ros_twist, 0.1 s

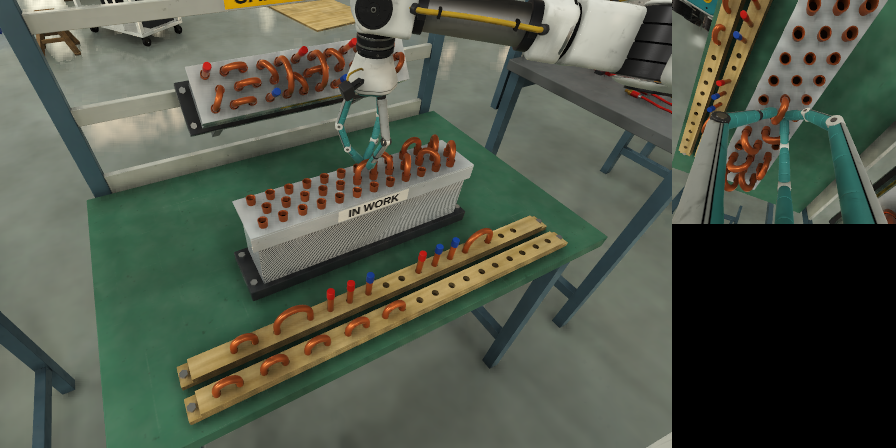R 603 -211 188, 0 0 -100, 100 -1 0, 9, tips 0 -18 200, 6 4 199, -6 4 199. Base. Camera 85 134 620, 62 -34 -70, -46 -89 2

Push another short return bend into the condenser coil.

twist: {linear: {x: 0.005, y: -0.005, z: -0.005}, angular: {x: 0.00, y: 0.00, z: 0.00}}
gripper: {position: 0.000}
thumb: {thumb_x: 0.000, thumb_y: 0.000, thumb_z: 0.000}
index: {index_x: 0.000, index_y: 0.000, index_z: 0.000}
middle: {middle_x: 0.000, middle_y: 0.000, middle_z: 0.000}
cmd_vel: {linear: {x: 0.000, y: 0.000}, angular: {z: 0.00}}
